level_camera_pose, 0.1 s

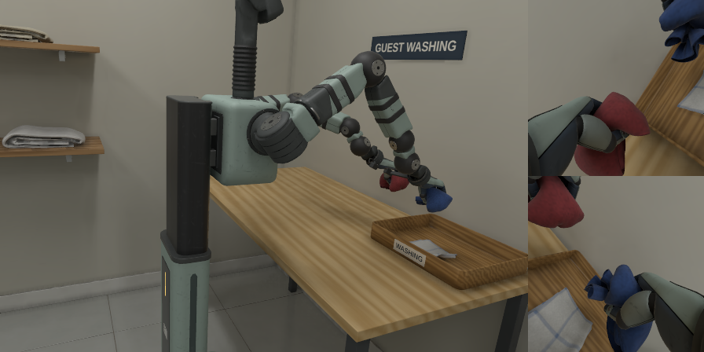R 543 376 1190, 24 96 12, 86 -27 43, 5, tips 14 34 102, 19 52 105, 3 52 105, -11 51 102. L 493 375 1379, 30 95 6, -94 30 -16, 6, tips 15 -33 102, 19 -53 106, 2 -49 105, -11 -46 103. Base. Camera 548, 2 26 97, 100 -6 0
R636594547524596512586473543005t500500500i500500500m500500500r500500500 L623594595530595506406530484006t500500500i500500500m500500500r500500500 B500500500

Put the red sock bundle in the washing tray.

R636594547524596512586473543000t504530481i498478490m501488494r501495498 L623594595530595506406530484000t503468480i497526488m502513494r500502499 B504485500
